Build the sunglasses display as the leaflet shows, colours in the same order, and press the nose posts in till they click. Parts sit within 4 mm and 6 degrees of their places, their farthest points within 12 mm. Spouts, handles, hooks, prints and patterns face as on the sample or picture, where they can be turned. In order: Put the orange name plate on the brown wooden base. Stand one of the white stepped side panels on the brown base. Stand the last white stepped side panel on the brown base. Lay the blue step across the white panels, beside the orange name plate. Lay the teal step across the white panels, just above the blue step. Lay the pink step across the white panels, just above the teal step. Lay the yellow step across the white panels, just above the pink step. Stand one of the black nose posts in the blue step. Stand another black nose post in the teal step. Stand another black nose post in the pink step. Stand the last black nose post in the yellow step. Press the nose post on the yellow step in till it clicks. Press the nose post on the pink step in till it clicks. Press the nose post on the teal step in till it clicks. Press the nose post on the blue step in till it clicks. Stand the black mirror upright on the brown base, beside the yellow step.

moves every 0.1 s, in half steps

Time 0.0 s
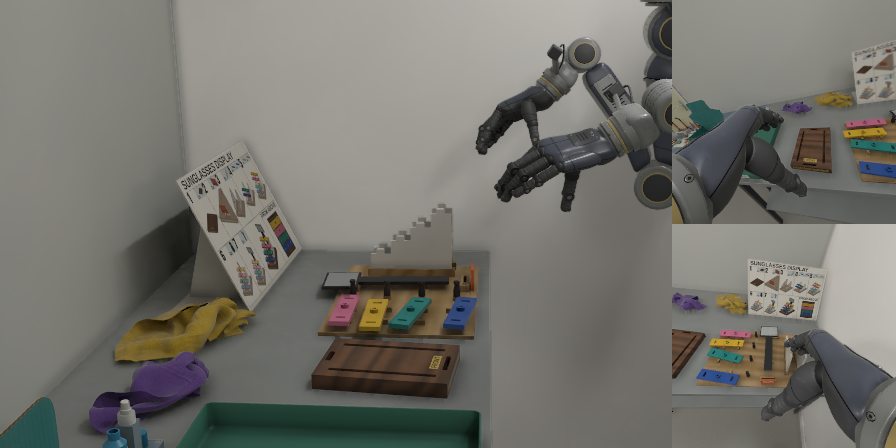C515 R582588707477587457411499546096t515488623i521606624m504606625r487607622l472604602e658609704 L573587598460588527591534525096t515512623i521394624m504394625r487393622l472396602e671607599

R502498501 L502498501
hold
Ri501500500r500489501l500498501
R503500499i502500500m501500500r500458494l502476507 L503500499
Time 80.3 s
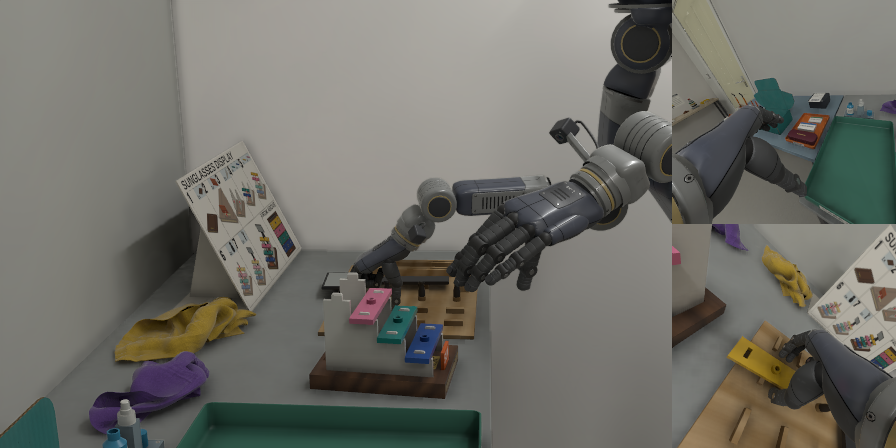C515 R511653662497600501401497516050t515514624i523579625m506579625r490540566l479539559e616606666 L541587503453587510574534558096t515512623i521394624m504394625r487393622l472396602e628607546

Rt500504500i500495500m500495500
Rt500504500i500495500m500495500
Rt500504500i500495500m500495500
Rt500504500i500495500m500495500
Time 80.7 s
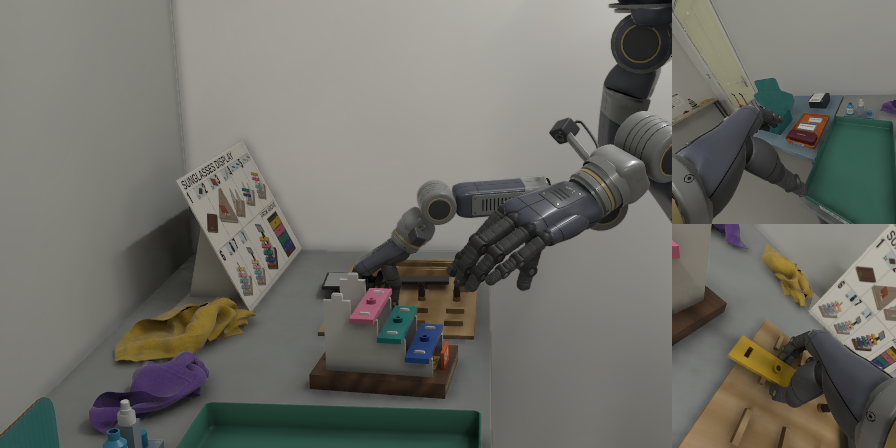C515 R511654662497600501401497516039t515519624i523572625m506573625r490540566l479539559e616606666 L541587503453587510574534558096t515512623i521394624m504394625r487393622l472396602e628607546

Rt500504500i500495500m500495500
Rt500499500i500498500m500495500
Rt500504499m500499499
Rt501512498i500497499m500497498r500501498l500500498
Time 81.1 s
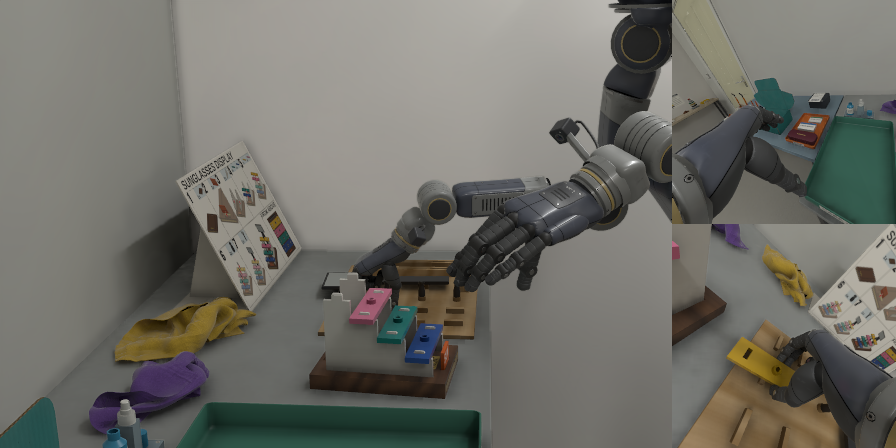C515 R511654662497600501401497516036t515518625i523570625m506569626r490540566l479539559e616606666 L541587503453587510574534558096t515512623i521394624m504394625r487393622l472396602e628607546

Rt502519496i499493498m500495498r500500497
Rt501518496i499492498m500493498l501500497
Rt501517496i499491498m499491498r500500497
Ri499490498r500500497l501501497
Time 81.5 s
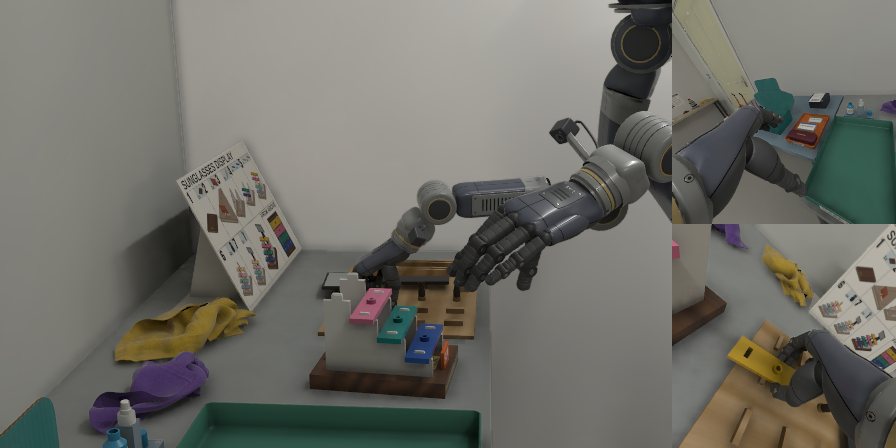C515 R511654662497600501401497516033t515522624i523570625m507570625r490540563l479539557e617606666 L541587503453587510574534558096t515512623i521394624m504394625r487393622l472396602e628607546

hold
Rr500500497l500500498
Ri499491498l500500498
R502484501
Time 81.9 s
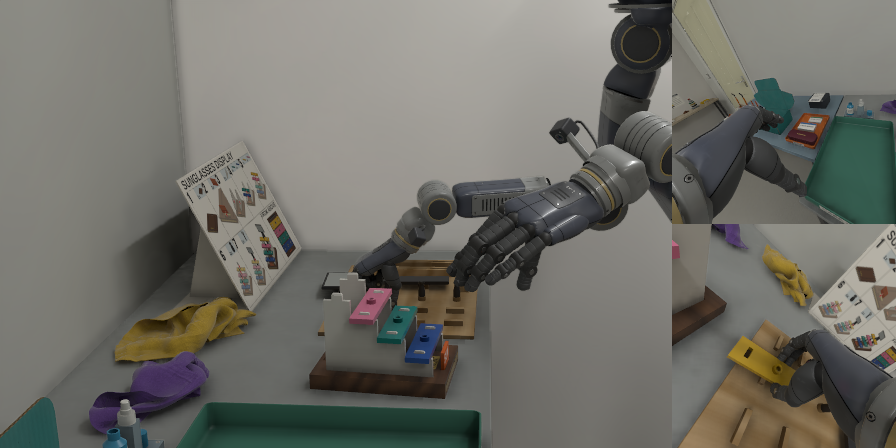C515 R511654662497600501401497516033t515521624i523570625m506570625r490540559l479539554e617606666 L541587503453587510574534558096t515512623i521394624m504394625r487393622l472396602e628607546

R502464501m500492497r500501498l500501498
R501438498
R500420494
R499408485r500501498l500501499e471490515
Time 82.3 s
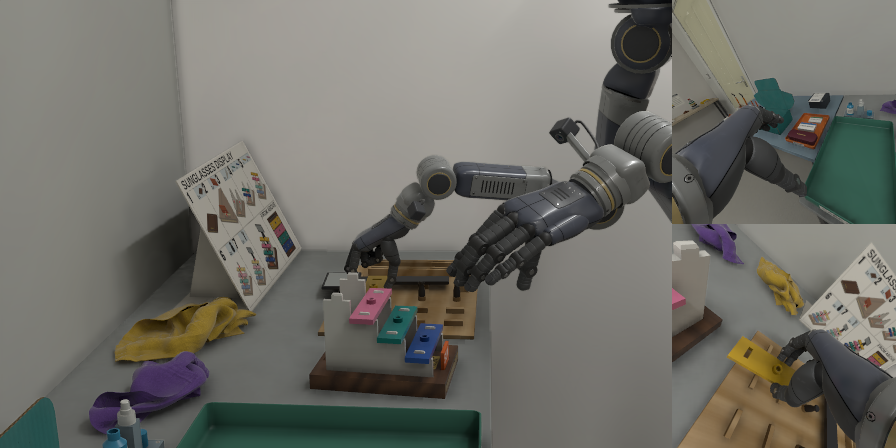C515 R511640661497600501401497516033t515521624i523570625m506569625r490541558l479540552e615606666 L541587503453587510574534558096t515512623i521394624m504394625r487393622l472396602e628607546

R495404477501502498500
R493406466
R490412450500502500500r499502499l500501499
R487426434500504500500
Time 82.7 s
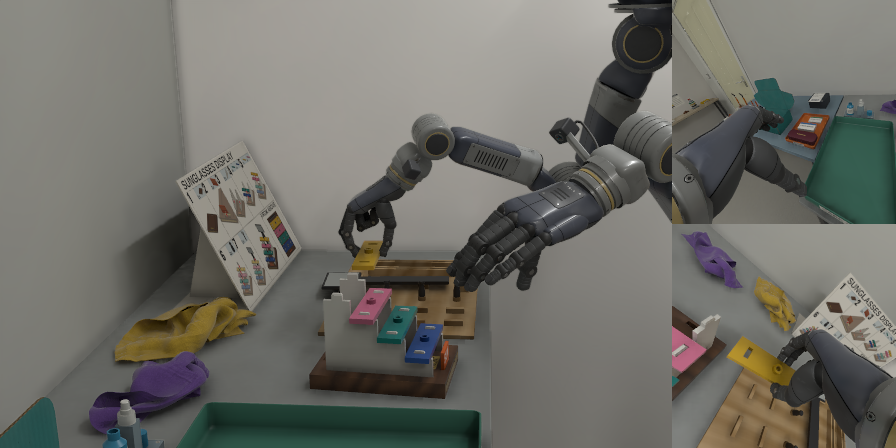C515 R509620652497600501402497518033t515521624i523570625m506569625r490542556l478542551e606603669 L541587503453587510574534558096t515512623i521394624m504394625r487393622l472396602e628607546

R485440423500504500500
R482460411500504500500
R480476404500506500500
R479488402498506499500
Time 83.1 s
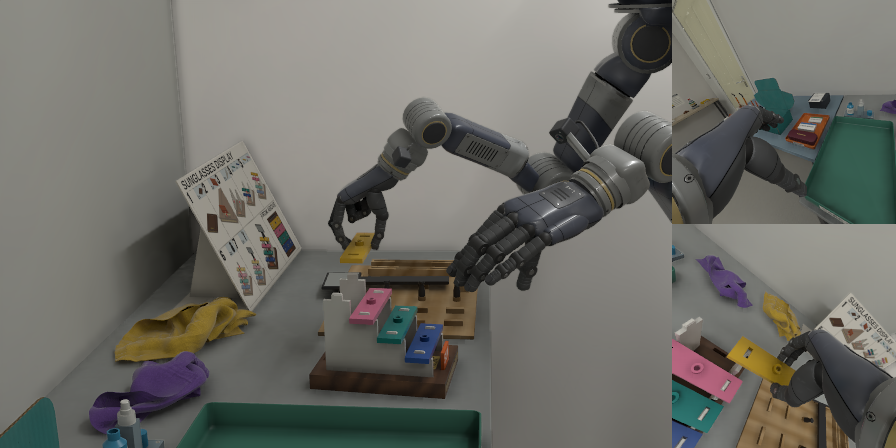C515 R504612632498600501402497522033t515521624i523570625m506569625r490543556l478542551e593597664 L541587503453587510574534558096t515512623i521394624m504394625r487393622l472396602e628607546

R478494404499506502500e451468464
R481506409499504502500e458470462
R484516418499504502500e467476461
R490524444
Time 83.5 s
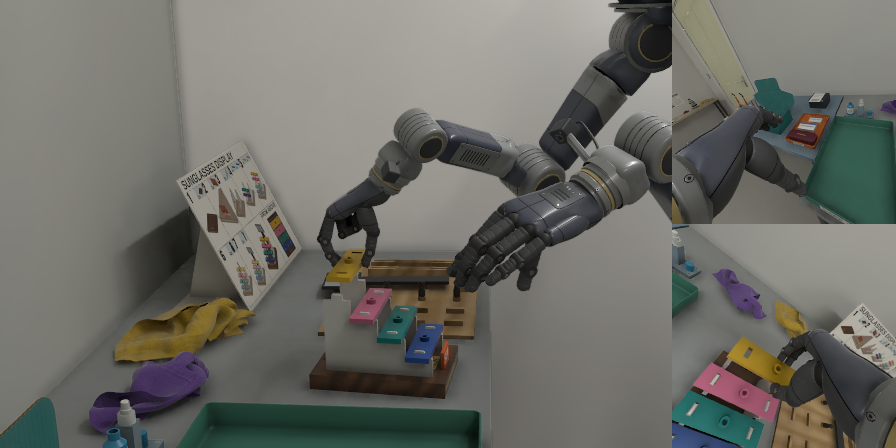C515 R500615613497600501403497525033t515521624i523570625m506569625r490543556l478542551e584591656 L541587503453587510574534558096t515512623i521394624m504394625r487393622l472396602e628607546

R495524473
R501518492
hold
hold
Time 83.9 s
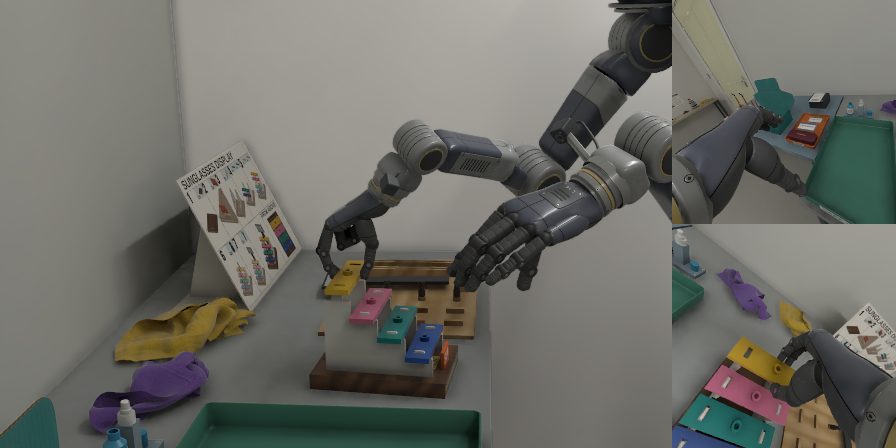C515 R499618611497600501403497525033t515521624i523570625m506569625r490543556l478542551e584591654 L541587503453587510574534558096t515512623i521394624m504394625r487393622l472396602e628607546

hold
R496502505497500501500
R492504506
R494508504
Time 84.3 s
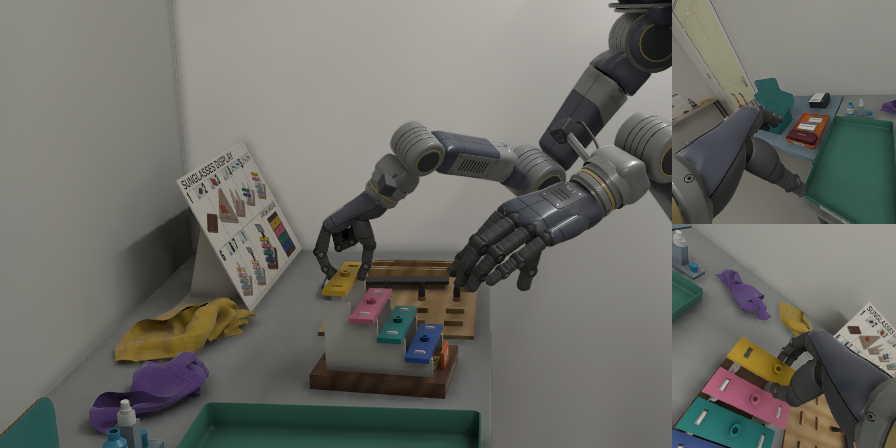C515 R498619611496600500403497525033t515521624i523570625m506569625r490543556l478542551e584591654 L541587503453587510574534558096t515512623i521394624m504394625r487393622l472396602e628607546

R499510502
R501516503
R503520503
R503514503
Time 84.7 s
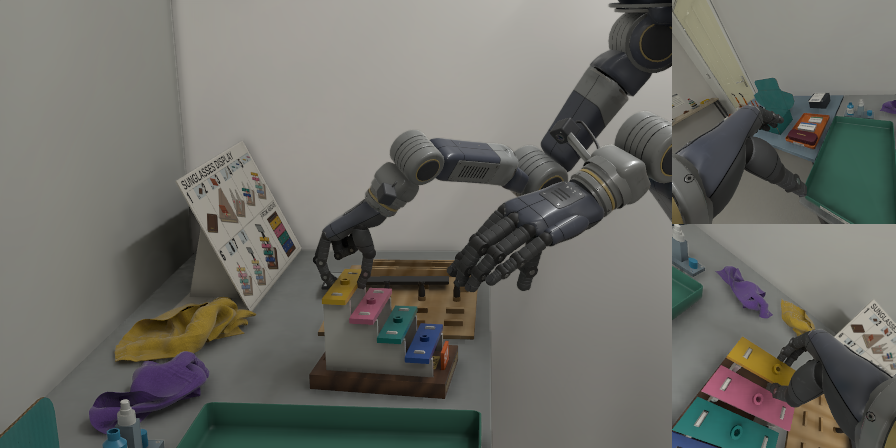C515 R498623612497600500403497525033t515521624i523569625m506569625r490543556l478542551e585592654 L541587503452587510574534558096t515512623i521394624m504394625r487393622l472396602e628607546

hold
R502500501
hold
Rt500513497i500493498m500494498
Rt500504500i500498500m500498500
R502498501t500499500i500501500m500501500
Rt500498500i500502500m500502500
R502498501t500497500i500504500m500503500
Rt500496500i500504500m500504500
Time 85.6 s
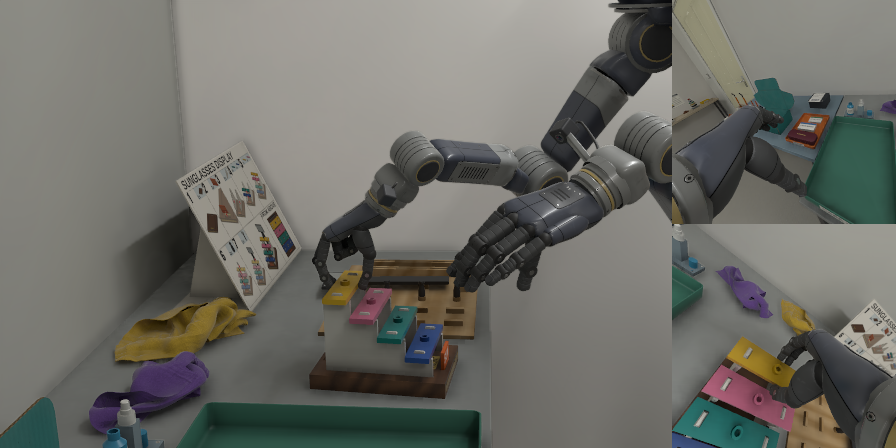C515 R498623612497600500403497525039t515518624i524572625m506572625r490543556l478542551e585592654 L541587503453587510574534558096t515512623i521394624m504394625r487393622l472396602e628607546

Rt500494500i500508500m500508500r500498504l500498504
Rt500497500r500499504l500499503
Rr500498507l501498506
R501494503t500507500i500495500m500495500r500499508l501498506
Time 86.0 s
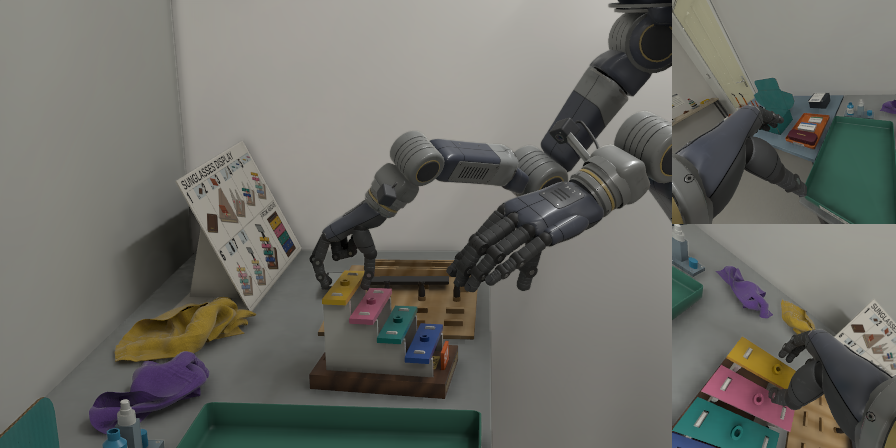C515 R498623612496600500403497525050t515514624i524579625m506579625r490541561l478540555e585592654 L541587503453587510574534558096t515512623i521394624m504394625r487393622l472396602e628607546

R501478503i500495500m500495500
R508464501499498502500i500495500m500495500
R528462504499490504500t500504500i500495500m500495500
R549472504500480506500t501500500i500499500m500499500
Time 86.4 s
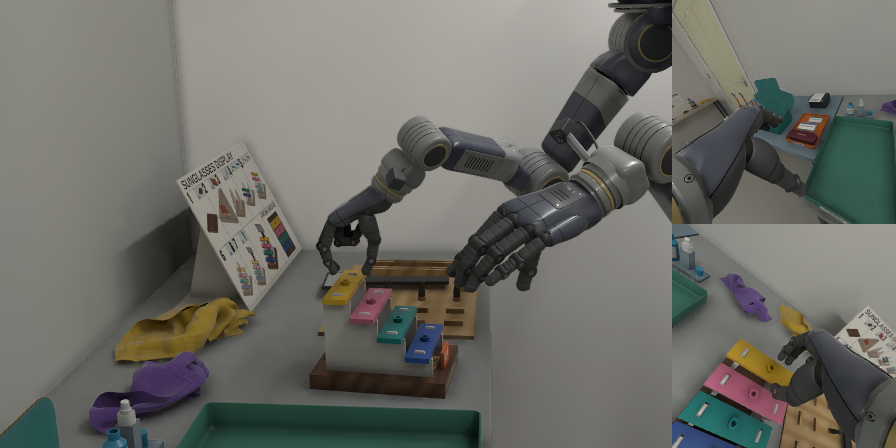C515 R501616612494600499402495520036t515521624i524572625m506572625r490541566l478539559e586592655 L541587503453587510574534558096t515512623i521394624m504394625r487393622l472396602e628607546

R569490507503474510500t501506499i500497499m500497499r500500499
R582510507502468511500t500502500i500498500m500498500r500499500
R585522506500466511500t500505499i500497499m500497499r500500499
R585526506500466511500t500498501i500501501m500500501
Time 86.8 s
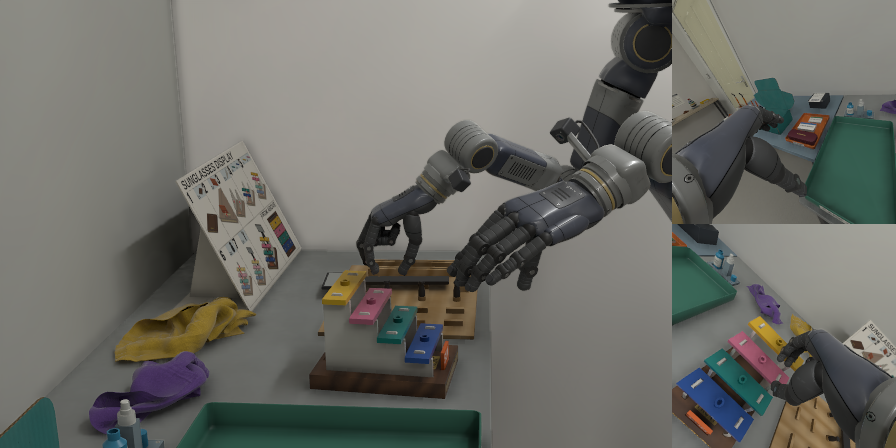C515 R516617613487599499401487499031t515524624i524570625m506570625r490540566l478539559e603603661 L541587503453587510574534558096t515512623i521394624m504394625r487393622l472396602e628607546

R585526506500466511500t500503500i500499500m500499500
R585526506499466510500t500498501i500501501m500501501r500500501
R585528506496466511500i500499500
R584528508496466511500t500499500
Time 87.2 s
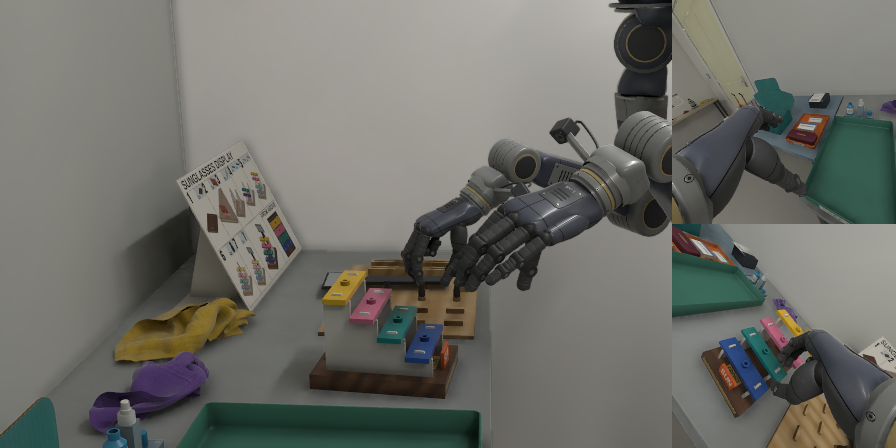C515 R536624614479597492407477472032t515524625i524570626m506570625r490540566l478539559e633609658 L541587503453587510574534558096t515512623i521394624m504394625r487393622l472396602e628607546

R584526508496468511500
R585528506496466511500
R584530508497466509500
R581528509497466509500
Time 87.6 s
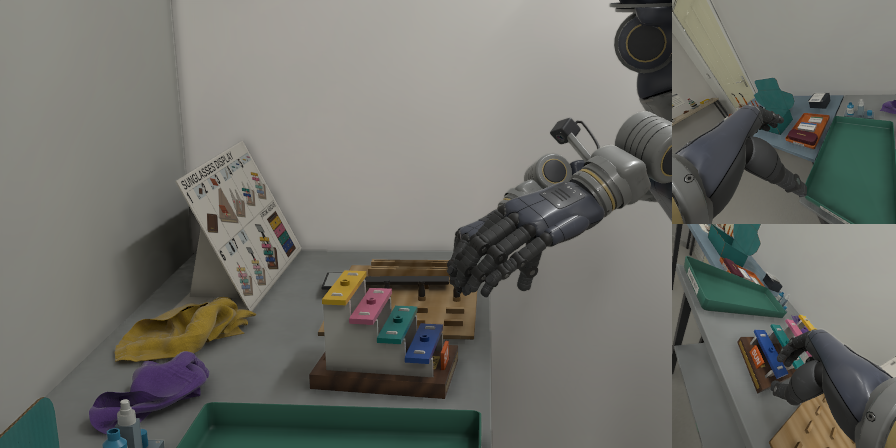C515 R554630615474595483419469451031t515524624i524570625m506570626r490540566l478539559e661603647 L541587503453587510574534558096t515512623i521394624m504394625r487393622l472396602e628607546

R578526508495468509500
R568522507495472509500
R551516505495478507500e535480502
R533510503497486503500
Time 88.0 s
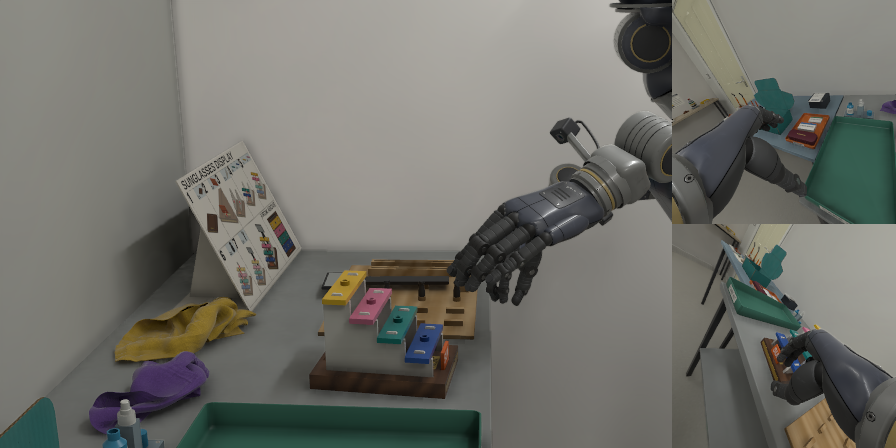C515 R567634616472593474431462438031t515524624i524570625m506570626r490540566l478539559e673596647 L541587503452587510574534558096t515512623i521394624m504394625r487393622l472396602e628607546

R516506501499492502500
hold
R502500501500500500500
hold
B500499500
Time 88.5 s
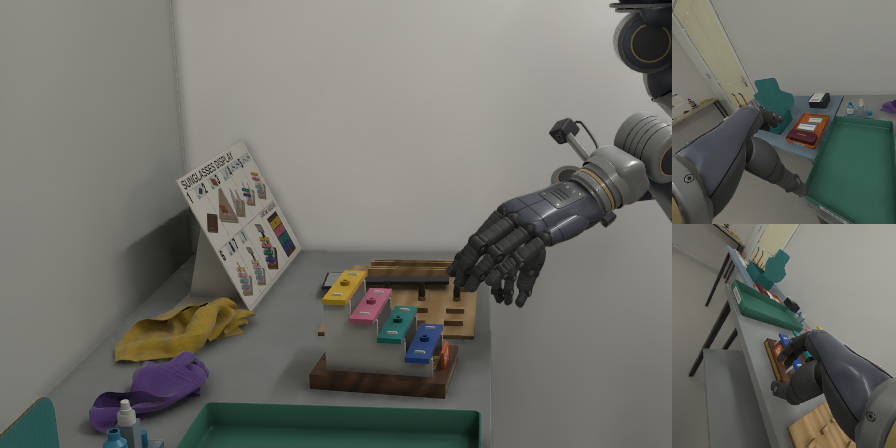C515 R568634616472592474432462437031t515524624i524570625m506570626r490540566l478539559e674596647 L541587503453587510574534558096t515512623i521394624m504394625r487393622l472396602e628607546

B501492500
B502480500
B504468500
B505457499
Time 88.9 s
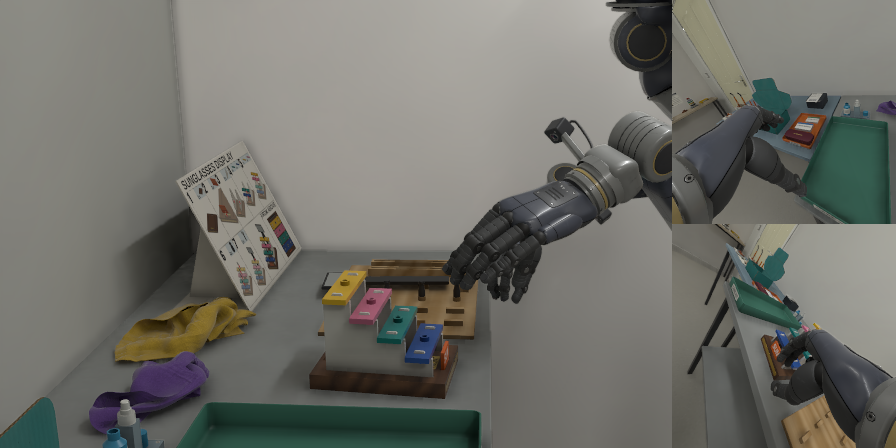C515 R566634622472593474432462437031t515524624i524570625m506570626r490540566l478539559e672596655 L540587509452587511574533558096t515512623i521394624m504394625r487393622l472396602e626607553

B505448499
B506441499
B507438500
B507437499
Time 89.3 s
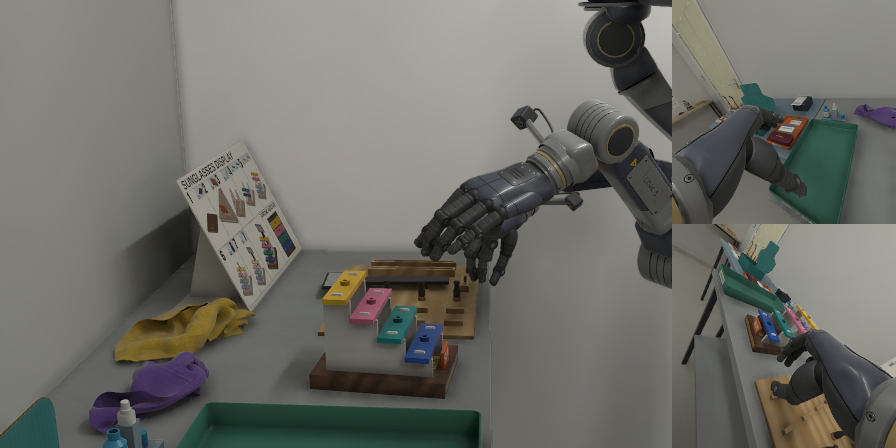C515 R561634649472592474432462437031t515524624i524570625m506570626r490540566l478539559e667596679 L534587536453587510574534558096t515512623i521394624m504394625r487393622l472396602e620607578

B506438499
B506441499
B506446500
B505454500
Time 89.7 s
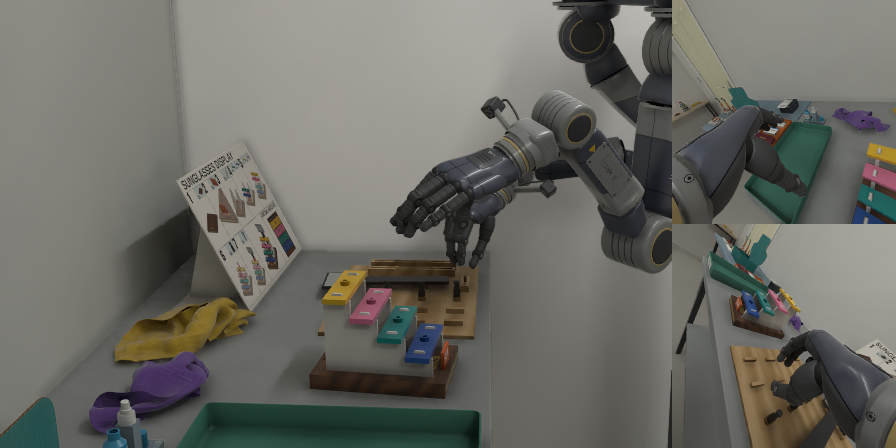C515 R555634675472592474432462437031t515524624i524570625m506570626r490540566l478539559e662596705 L528587562453587510574534558096t515512623i521394624m504394625r487393622l472396602e615607603

B504464500
B503476499
B501488499
hold
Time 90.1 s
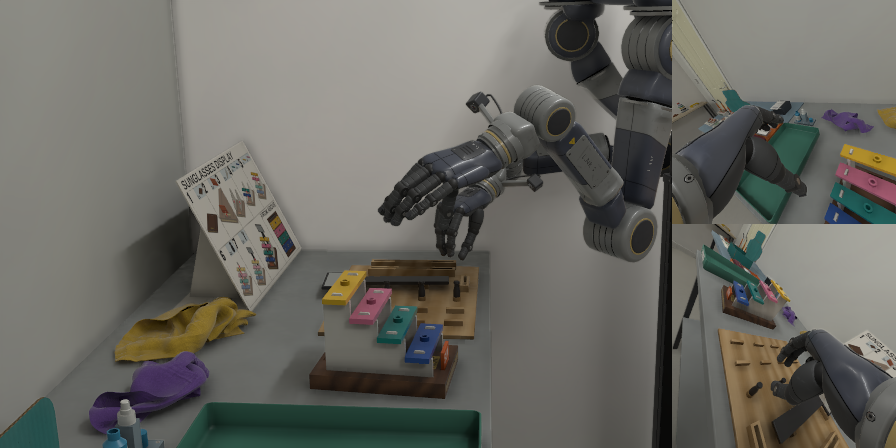C515 R553635686472592474432462438031t515524624i524570625m506570626r490540566l478539559e659596716 L525587574453588510575534557096t515512623i521394624m504394625r487393622l472396602e612607615

hold
R503498499
hold
hold
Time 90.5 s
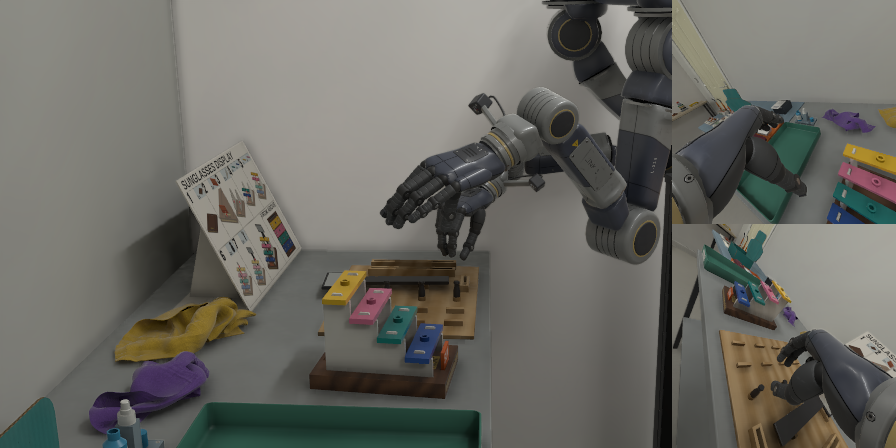C515 R553634685472593474432462437031t515524624i524570625m506570626r490540566l478539559e659596716 L526587572452587510574534558096t515512623i521394624m504394625r487393622l472396602e612607614

hold
hold
hold
R503500499
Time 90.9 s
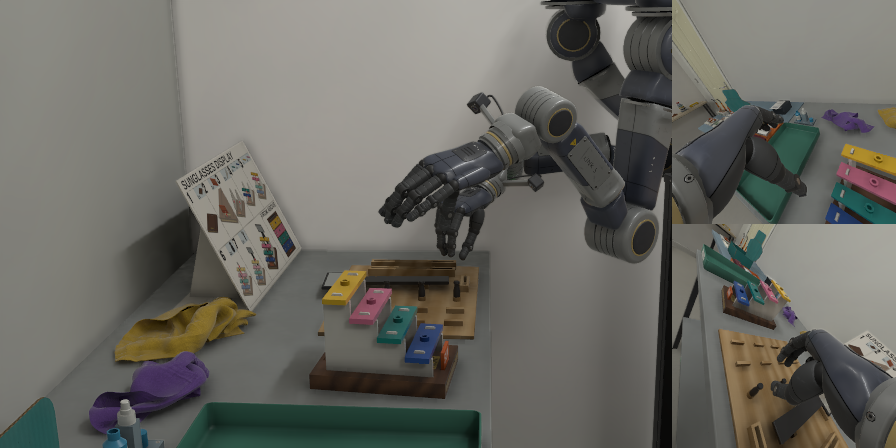C515 R553634686472592474432462437031t515524624i524570625m506570626r490540566l478539559e659596716 L525587573453587510575534557096t515512623i521394624m504394625r487393622l472396602e612607615

R503512499
R503524499
R501536498 L501498503
R501544496
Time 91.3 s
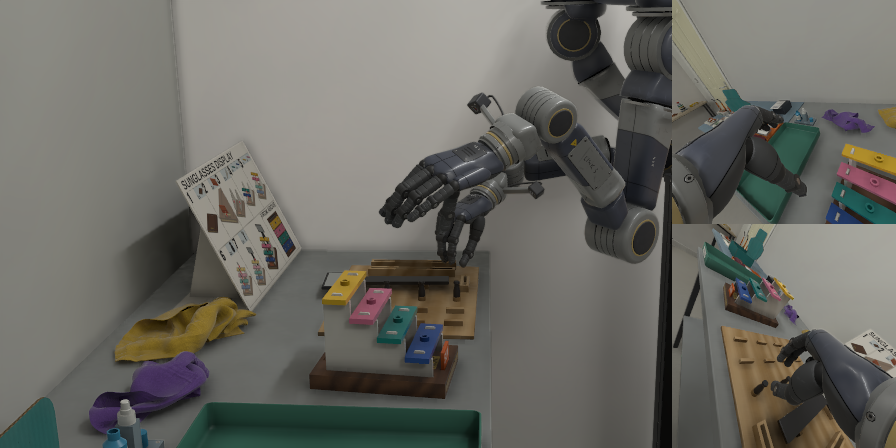C515 R553639685472592474432462437031t515524624i524570625m506570626r490540566l478539559e659596717 L525587573453587510575534558096t515512623i521394624m504394625r487393622l472396602e612607615

R503538497
R503526499502498501500
R503512499
R502502501500500500500
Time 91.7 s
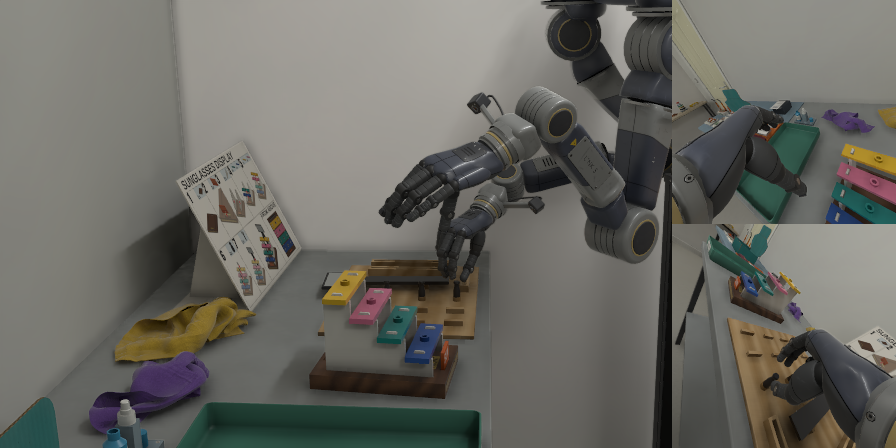C515 R553646684472593475433462436031t515524624i524570625m506570626r490540566l478539559e658597717 L525587573453587510575534557096t515512623i521394624m504394625r487393622l472396602e612607615

hold
hold
R500514500t500505500i500495500m500495500
R500528500500502500500
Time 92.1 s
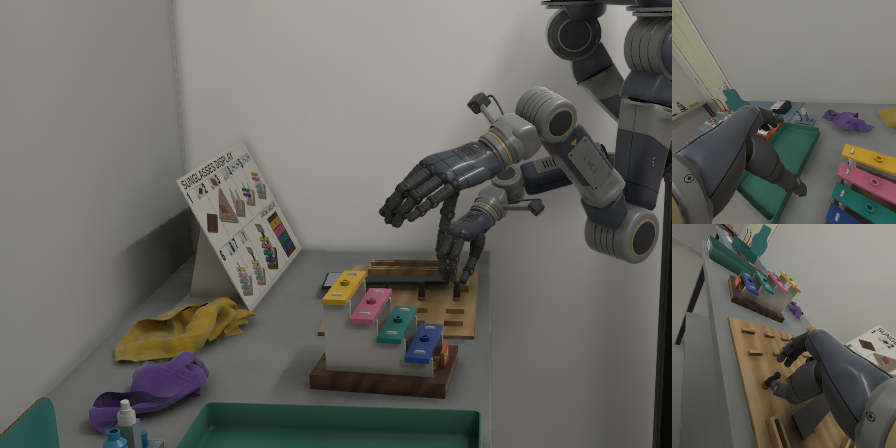C515 R553648684472593474432462437027t515526624i524568625m506568626r490540566l478539559e658597718 L525587573453587510575534558096t515512623i521394624m504394625r487393622l472396602e612607615

R501532503i500495500m500494500
R502528501t500504500i500495500m500494500
R502516501500500500500t500504500i500495500m500494500
Ri500495500m500494500
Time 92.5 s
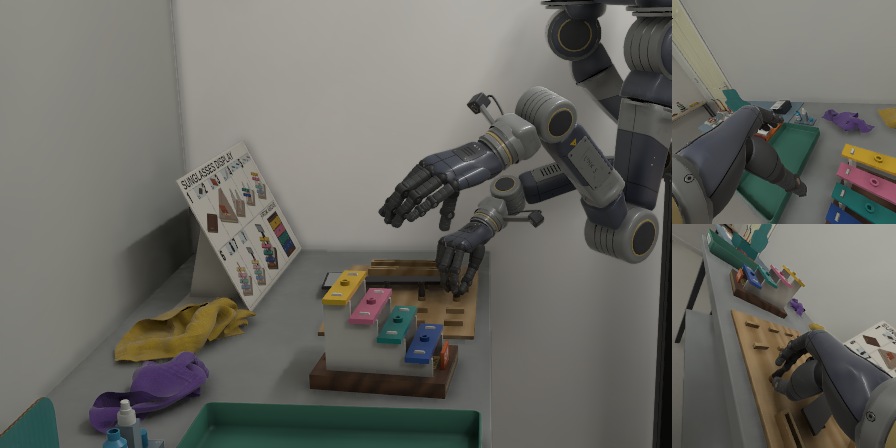C515 R553652684472593475432462437015t515531624i524562626m506561626r490540566l478539559e657597718 L525587573453587510575534557096t515512623i521394624m504394625r487393622l472396602e612607615

R501500503t500504500i500494500m500494500
Rt500504500i500494500m500494500
Rt500504500i500494500m500494500
Rt499499500i500494500m500499500
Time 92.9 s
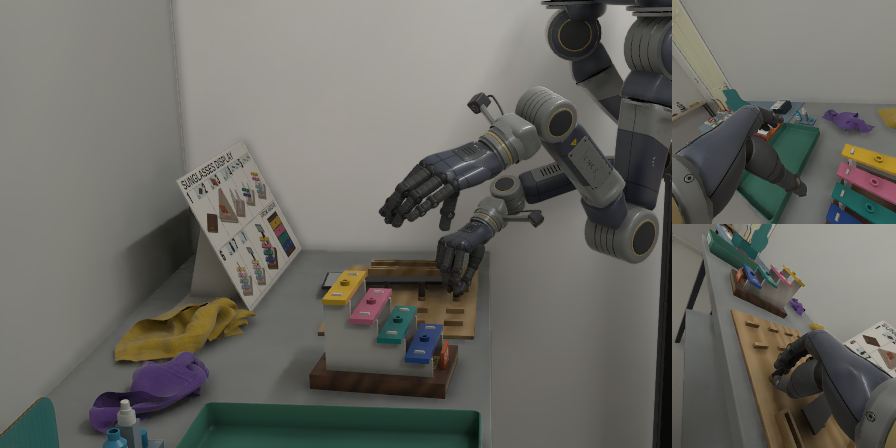C515 R553652685472593475432462437008t516533625i524556626m506555626r490540566l478539559e657597718 L525587573453587510575534557096t515512623i521394624m504394625r487393622l472396602e612607615

R502500501t500505499i499498499m500498499r500500499
Rt500511497i499497498m500496497r500500498l500501499
Rt501516495i498496497m500494496r500500497l501500497
Rt501512496i499496498m500495497r500500497l501501497
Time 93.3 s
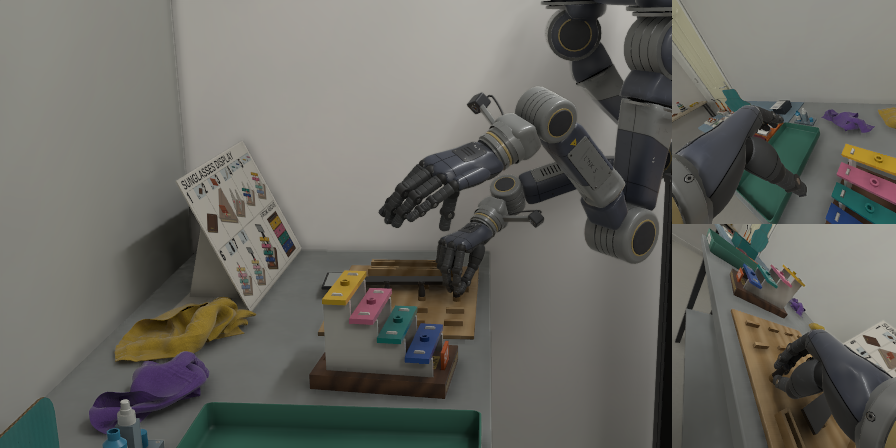C515 R553653685473593475432463437006t515534624i524555625m507555625r490540564l479539557e657597718 L525587573453587510575534557096t515512623i521394624m504394625r487393622l472396602e612607615

Rt501512496i499494498m499494498r500500497
Rr500500497l501501498
R500496500r500500497l500500498
R501484496t501512496l500500498
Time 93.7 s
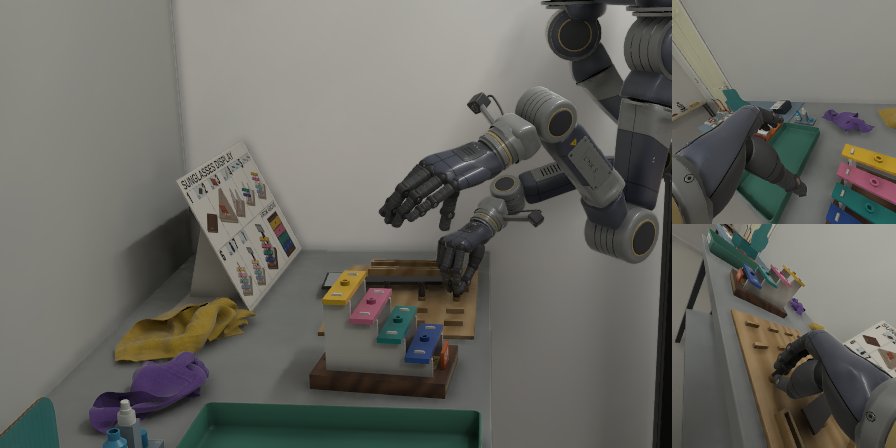C515 R553652685473593475432463437005t515534624i524555625m506554626r490540561l479540555e657597718 L525587573453587510575534557096t515512623i521394624m504394625r487393622l472396602e612607615

R500470489500498500500t501513496m500494497r500500497l500500498
R492462463500494500500l500501498
R482464437501492498500r500501497l500501498
R478468418501490498500t502514496i498494498l500501498
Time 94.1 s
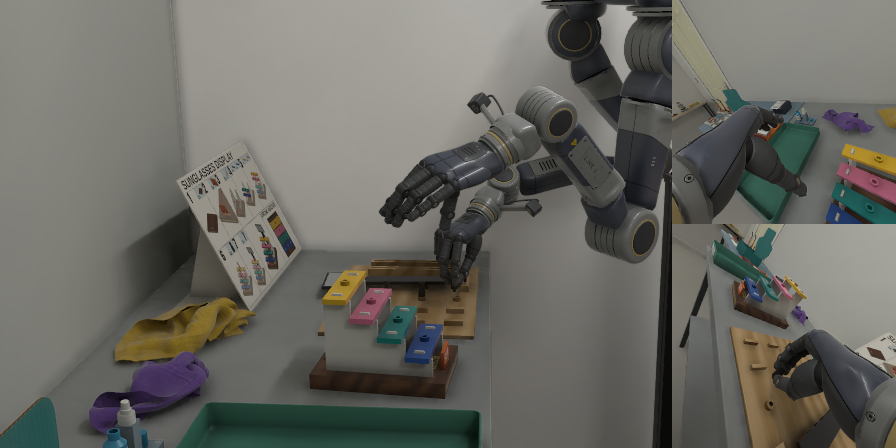C515 R550645674475593474434464434005t515534624i524555625m506554626r490541558l478541552e655599719 L525587573453587510575534558096t515512623i521394624m504394625r487393622l472396602e612607615

R474468410500488500500e448526503
R475470407500488500500t502515496i498493498m500493497r500501499l500501499
R476470405501488498500t501515495i498492497
R476470405501488498500r500501499
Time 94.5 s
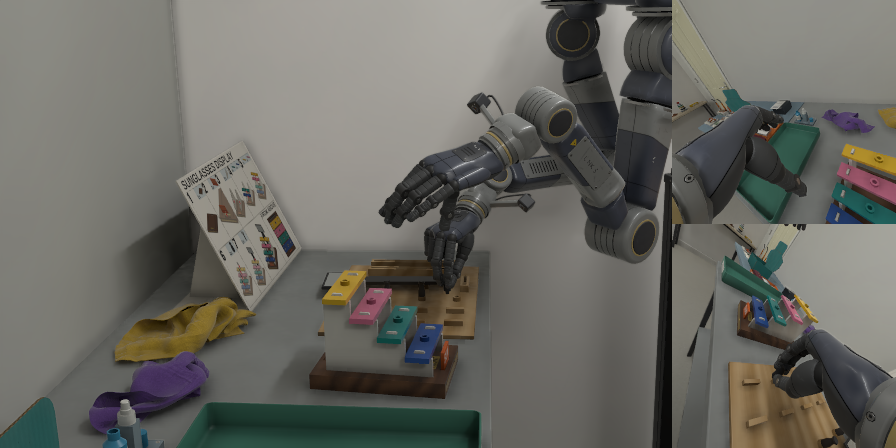C515 R544638653478594473440465428005t516535625i524555626m507555626r490542557l478542551e641605721 L525587573453587510575534558096t515512623i521394624m504394625r487393622l472396602e612607615

R475470407501488498500r500501499
R476470405500488500500
R476472405500488500500
R476472405501488498500
